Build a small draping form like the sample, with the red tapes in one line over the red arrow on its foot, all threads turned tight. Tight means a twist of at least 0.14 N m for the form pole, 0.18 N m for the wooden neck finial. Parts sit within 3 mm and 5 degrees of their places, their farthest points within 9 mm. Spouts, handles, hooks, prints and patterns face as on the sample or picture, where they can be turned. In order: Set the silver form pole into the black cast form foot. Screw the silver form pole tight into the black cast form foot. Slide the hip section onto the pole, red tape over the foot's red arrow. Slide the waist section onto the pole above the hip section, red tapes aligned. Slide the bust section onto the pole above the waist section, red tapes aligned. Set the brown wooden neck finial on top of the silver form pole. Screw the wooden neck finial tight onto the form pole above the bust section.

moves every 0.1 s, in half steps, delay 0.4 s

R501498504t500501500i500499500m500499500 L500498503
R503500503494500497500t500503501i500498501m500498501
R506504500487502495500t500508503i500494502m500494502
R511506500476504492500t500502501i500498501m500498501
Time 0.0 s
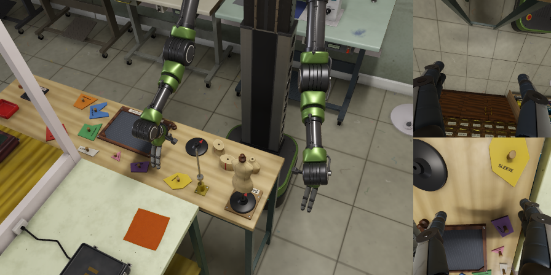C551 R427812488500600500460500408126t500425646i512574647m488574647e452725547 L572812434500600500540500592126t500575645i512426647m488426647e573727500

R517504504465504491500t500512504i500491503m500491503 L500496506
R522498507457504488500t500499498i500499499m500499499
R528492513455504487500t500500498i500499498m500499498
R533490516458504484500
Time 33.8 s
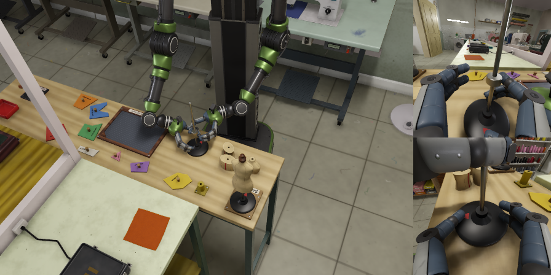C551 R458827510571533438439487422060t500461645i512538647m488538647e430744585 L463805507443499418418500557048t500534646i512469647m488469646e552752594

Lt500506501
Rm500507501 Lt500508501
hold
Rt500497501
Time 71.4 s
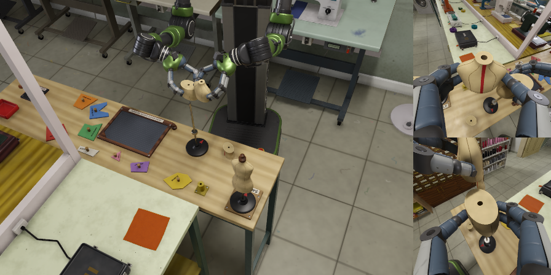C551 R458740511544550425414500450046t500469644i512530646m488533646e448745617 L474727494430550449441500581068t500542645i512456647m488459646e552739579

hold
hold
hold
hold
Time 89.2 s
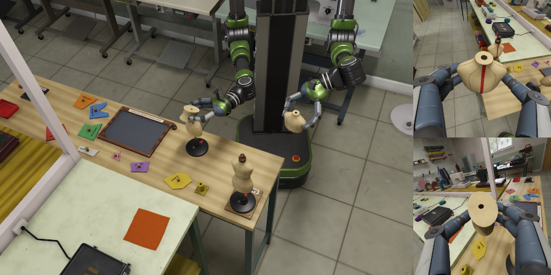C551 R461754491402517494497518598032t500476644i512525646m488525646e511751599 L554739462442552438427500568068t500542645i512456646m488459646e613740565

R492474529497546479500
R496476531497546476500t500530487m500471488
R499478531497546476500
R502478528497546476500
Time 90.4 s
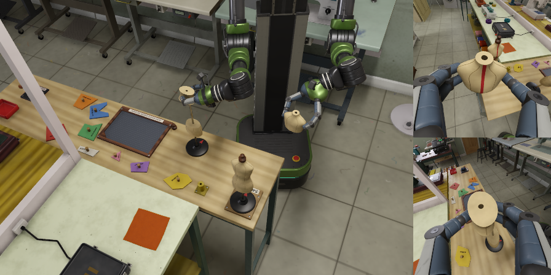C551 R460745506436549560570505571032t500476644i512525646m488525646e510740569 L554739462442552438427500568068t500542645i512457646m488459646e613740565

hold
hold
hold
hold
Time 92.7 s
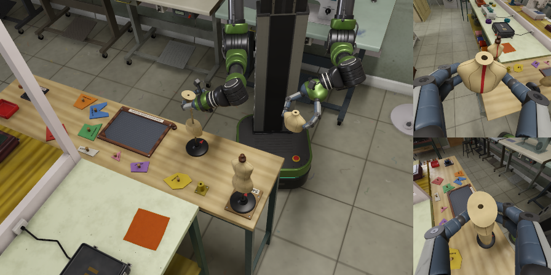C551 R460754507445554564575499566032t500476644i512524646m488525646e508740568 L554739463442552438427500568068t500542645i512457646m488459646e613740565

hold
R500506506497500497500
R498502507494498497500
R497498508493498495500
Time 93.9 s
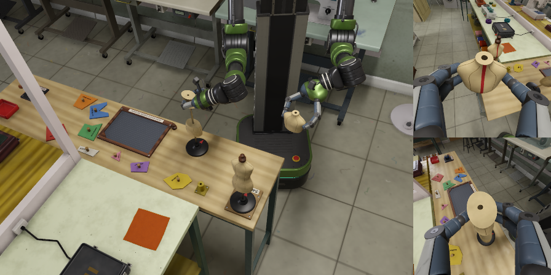C551 R460754508446558561574499567032t500475644i512524646m488524646e508741570 L554739462442552438427500568068t500542645i512457646m488459646e613740565

R503494503497498500500
R504492502497496500500
R506496503497494500500
R504502502
R503506503
R501508501
R500508503
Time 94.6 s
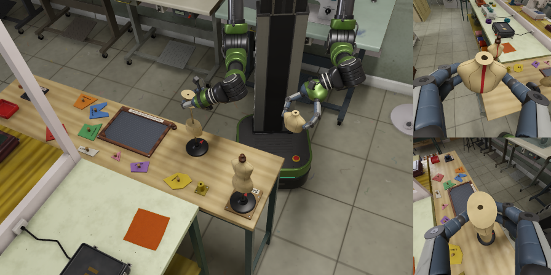C551 R460753508445558560574500568032t500475644i512524646m488524646e508741571 L554739462442552438427500568068t500542645i512457646m488459646e613740565

R500508503
hold
hold
hold
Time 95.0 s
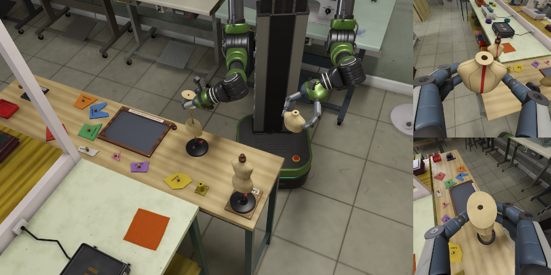C551 R461754508444558559573500569032t500475644i512524646m488524646e509742572 L554739462442552438427500568068t500542645i512457646m488459646e613740565

hold
hold
R501514501
R501532501
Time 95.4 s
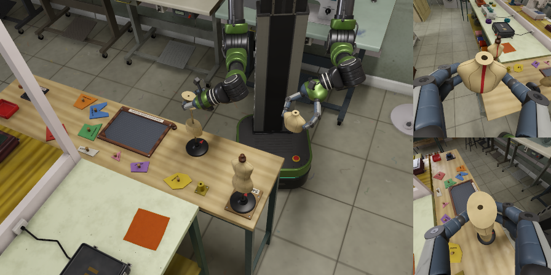C551 R460755508444558559573500569032t500475644i512524646m488524646e509742572 L554739462442552438427500568068t500542645i512457646m488459646e613740565

R503560503
R503580503499502501500
R501596504
R500602503
R501596501
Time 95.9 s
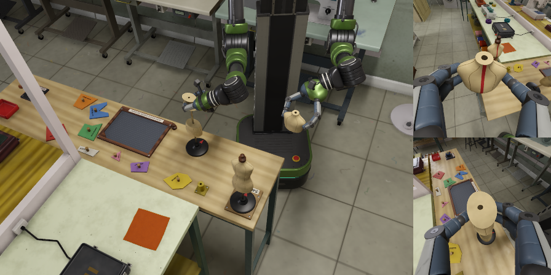C551 R461760508444558559573500569032t500475644i512524646m488524646e509742572 L554739462442552438427500568068t500542645i512457646m488459646e613740565

R501584501
R501558501
R501536501t500523492i500480492m500478492
Rt500508498i500493498m500492498
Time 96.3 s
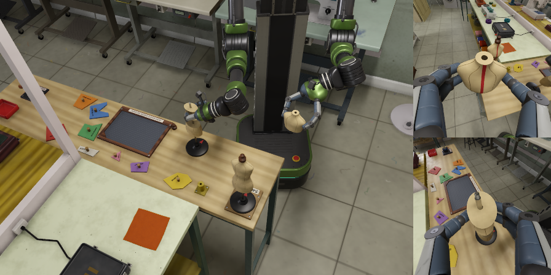C551 R461776508444558559573501568032t500475644i512524646m488524646e509743573 L554739462442552438427500568068t500542645i512457646m488459646e613740565

Rt500499500i500501500m500501500
Rt500498500i500502500m500502500
R500500503t500497500i500503500m500503500
Rt500497500i500504500m500504500
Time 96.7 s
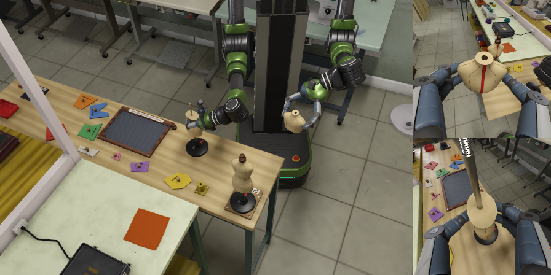C551 R461784508444558559573501568032t500475645i512524646m488525646e509742573 L554739462442552438427500568068t500542645i512457646m488459646e613740565

Rt500489500i500512500m500511500
hold
hold
hold
Rt500499501
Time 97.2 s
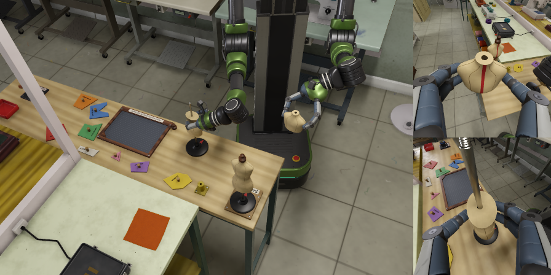C551 R461784508444558559573501568043t500469645i512529646m488530646e509742573 L554739462442552438427500568068t500542645i512457646m488459646e613740565

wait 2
R515496489 L500498506
R528492471
R549484450493496501500 L500500506
R559478435489492502500
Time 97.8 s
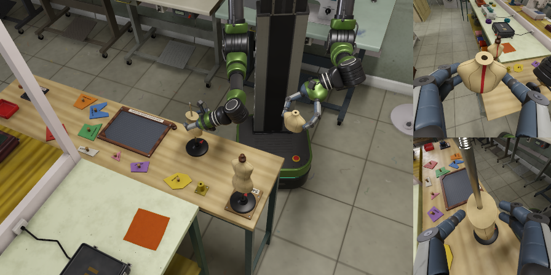C551 R461784508444558559573501568059t500461646i512538646m488538646e509742573 L554739462442552438427500568068t500542645i512457646m488459646e613740565

R556476437479484503500
R546476450472476504500
R533476465466468507500
R524474476464464508500t500499500 L500496506
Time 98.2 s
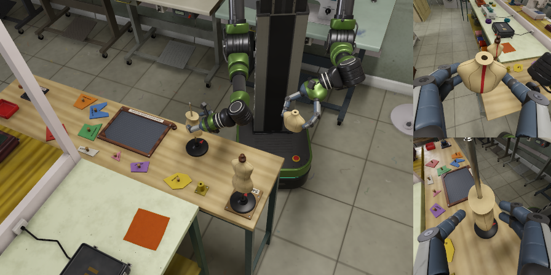C551 R467782501443560557572503569059t500461646i512538646m488538646e511740568 L554739463442552438427500568068t500542645i512457646m488459646e613741566

R521472478466460510500
R521472478467460511500
R522470477471458513500
R524468476472458514500m500501501
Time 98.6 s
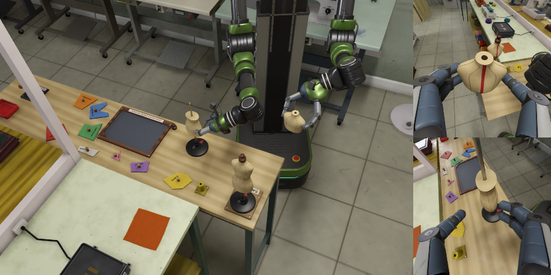C551 R473779493434566537560518578059t500461646i512538646m488538646e514742573 L554740463442552438427500568068t500542645i512457646m488459646e613741566

R525466474475456515500
R525466474475456515500
R528464474477456516500
R529464473478454517500i500501501
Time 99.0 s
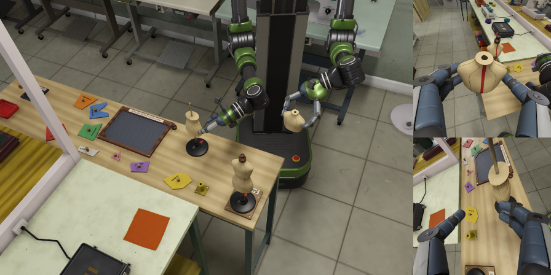C551 R476774488425565509540535585060t500460646i512538646m488538646e514747584 L554739463442552438427500568068t500542645i512457646m488459646e613741566

R532462473478454517500 L500498503
R532462473481454518500
R534462472482454519500
R534460472484454518500t500499500m500501500
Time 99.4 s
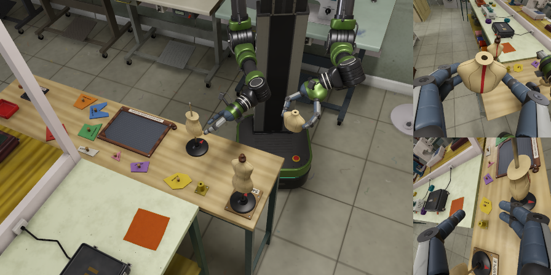C551 R480769483421558481515549586061t500460646i512538646m488539647e514750594 L554739463442552438427500568068t500542645i512457646m488459646e613741566

R535458470485454519500
R535458470485454519500i500501500
R537456469486454521500
R538458468486454521500t500499500
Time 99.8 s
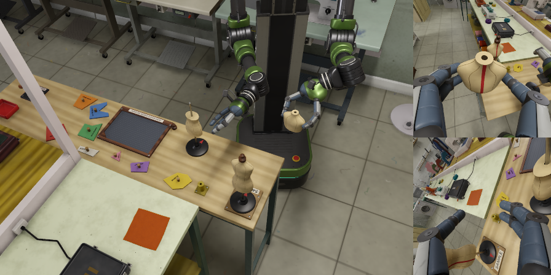C551 R486762477424547456488557581061t500460646i512539647m488539647e513751602 L554739463442552438427500568068t500542645i512457646m488459646e613741566

R538456468488454522500
R538456468489454524500
R540454466492454524500
R540454466495454524500m500501500
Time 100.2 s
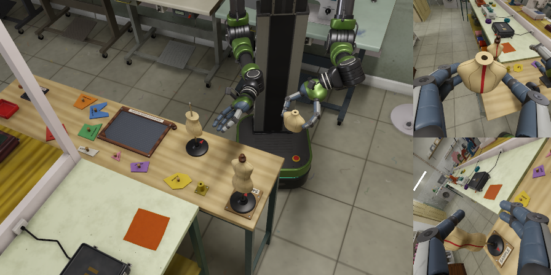C551 R492755471433535434462561570063t500460646i512539647m488539647e512752606 L554739463442552438427500568068t500542645i512457646m488459646e613741566

R540452466495454524500
R540452469493454525500
R540452469495454527500
R540454469496456528500t500499500i500501500m500501500
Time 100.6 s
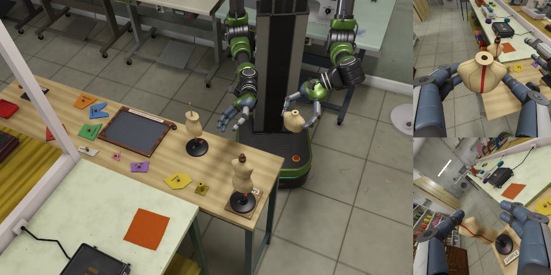C551 R498748465449523417439557554063t500459646i512540647m488539647e511752607 L554739463442552438427500568068t500542645i512457646m488459646e613741566

R538454468499456528500
R538456468500458530500
R538456468503458530500
R538456468503458530500t500499500i500501500m500501500
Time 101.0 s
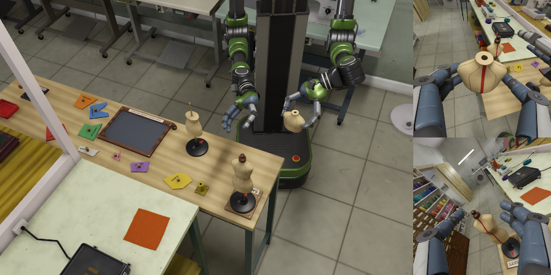C551 R505741459468514406420548535064t500459646i512540647m488540647e510752604 L554739463442552438427500568068t500542645i512457646m488459646e613741566

R537456469504458531500
R535458470504460531500
R529462476506464530500
R523468481506472524500
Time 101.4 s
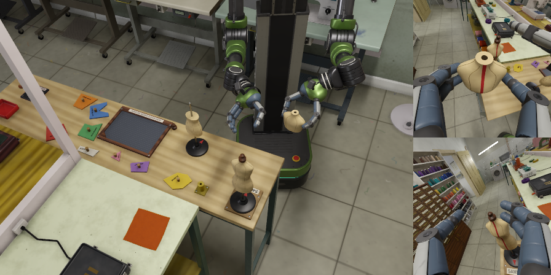C551 R512733453489511401407534514065t500458646i512540647m488541647e509750596 L554739463442552438427500568068t500542645i512457646m488459646e613741566

R515478489504482516500
hold
hold
hold
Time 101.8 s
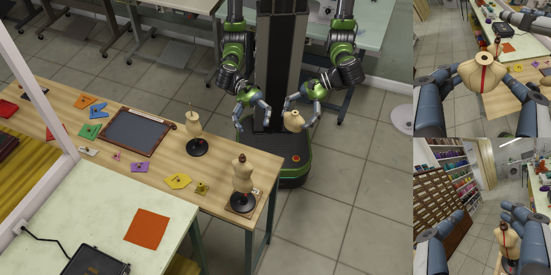C551 R518728449507513401402518495066t500458646i512541647m488541647e507748586 L554739463442552438427500568068t500542645i512457646m488459646e613741566

R503498503
hold
hold
hold
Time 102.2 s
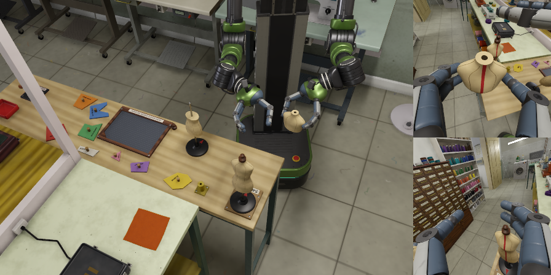C551 R518726448510514402401514492066t500458646i512541647m488541647e506747583 L554739463442552438427500568068t500542645i512457646m488459646e613741566

B498496500
B494488500
B490478500
B487470500
L487496509499498499500 B483462500
B479455500
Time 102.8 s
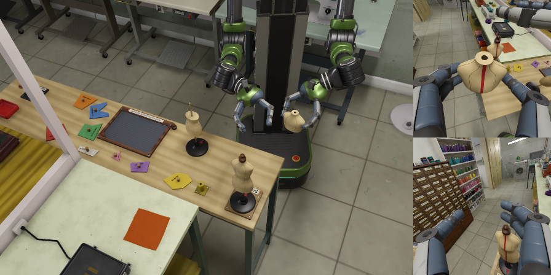C551 R518726448510514402401514492066t500458646i512541647m488541647e504747584 L553740463442552438427500568068t500542645i512457646m488459646e611741567

B477450500
B475445499
B473441499
L500498500 B472439500
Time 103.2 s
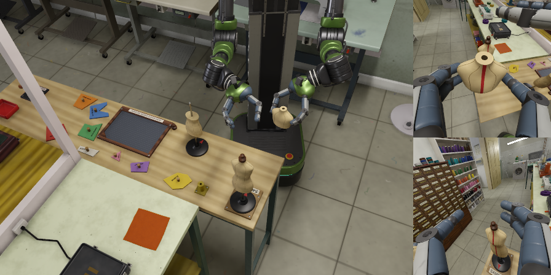C551 R504726455510514402401514492066t500458646i512541647m488541647e489747592 L539740470442552437427500568068t500542645i512457646m488459646e595741575

B472438500
B472437500
B472438500
B473441500
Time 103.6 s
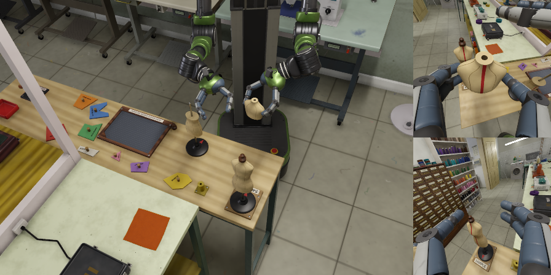C551 R480726467510514402401514492066t500458646i512541647m488541647e464747605 L515740483442552437426500568068t500542645i512457646m488459646e571741588

B474445499
B477450499
B480455500
B483462500
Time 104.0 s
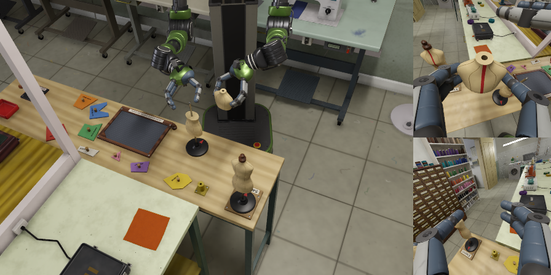C551 R453726481510514402401514492066t500458646i512541647m488541647e438747618 L488739496442552437426500568068t500542645i512457646m488459646e545741600

B486470500
B490478500
B494486500
hold
